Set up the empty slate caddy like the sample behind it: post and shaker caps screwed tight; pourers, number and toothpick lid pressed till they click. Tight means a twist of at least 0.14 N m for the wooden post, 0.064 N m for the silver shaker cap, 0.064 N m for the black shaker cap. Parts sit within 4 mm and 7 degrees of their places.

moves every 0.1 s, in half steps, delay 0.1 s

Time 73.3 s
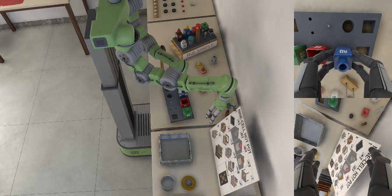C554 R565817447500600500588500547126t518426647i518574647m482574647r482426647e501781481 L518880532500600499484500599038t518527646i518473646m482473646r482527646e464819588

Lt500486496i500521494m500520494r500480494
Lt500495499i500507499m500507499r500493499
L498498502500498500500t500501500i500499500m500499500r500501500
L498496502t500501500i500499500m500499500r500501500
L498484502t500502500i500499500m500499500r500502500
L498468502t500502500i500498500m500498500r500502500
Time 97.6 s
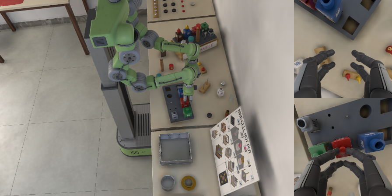C554 R526877513496600498505502600012t518486647i518514646m482506644r482494644e451822509 L536873559500600500435500576042t518529647i518471647m482471647r482529647e468816595

R498510500
hold
R498502502
hold
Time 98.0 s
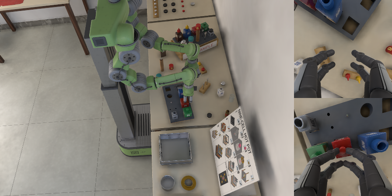C554 R526879513497600498505502600012t518486647i518514646m482506644r482494644e451822509 L536873559500600500435500576042t518529647i518471647m482471647r482529647e468816595

hold
Ri500488496
Rt500505498i500494498m500497499r500503499 L498494502
R498498500500498500500t500499500i500499500m500501500r500499500 L498492504
Ri500501500 L502488510500498500500
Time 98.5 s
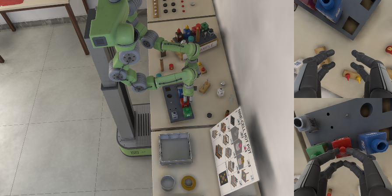C554 R526879513497600498504502600013t518486647i518514647m482506644r482494644e451822509 L536872559500600500435500576042t518529647i518471647m482471647r482529647e468816595

Rt500498500i500502500m500502500r500498500 L505486522500494500500
R498490502t500498500i500502500m500502500r500498500 L516494553500484500500
R502480502498498500500t500497500i500503500m500503500r500497500 L526504583500474500500
R512478503498486502500t500492500i500508500m500513502r500488502 L530508591500472500500
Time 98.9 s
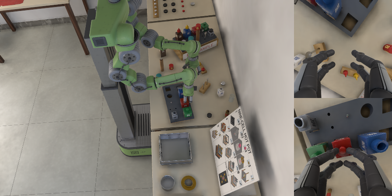C554 R526879513496600498504502600017t518483647i518516647m482508644r482492644e451822509 L538871565500600500431500573042t518529647i518471647m482471647r482529647e468816597

R526484505500472504500t500487500i500513500m500519502r500481502 L526508583500476500500
R548490508500450506500i500512500m500518502r500482502 L519506565500482500500
R564496509500430506500m500512501r500487501 L514504545502488500500
R570500509500422506500 L507502522502492498500
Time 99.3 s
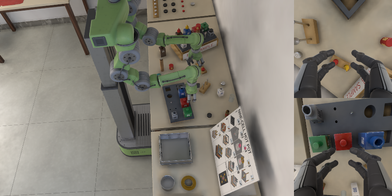C554 R532875514494600496483503598040t518471647i518527647m482524646r482476646e459820510 L544873582500600499419500559042t518529647i518471647m482471647r482529647e470816601

R570502511498420506500m500503500
R570500511496420506500
R568500511496422504500
R570500511496422504500
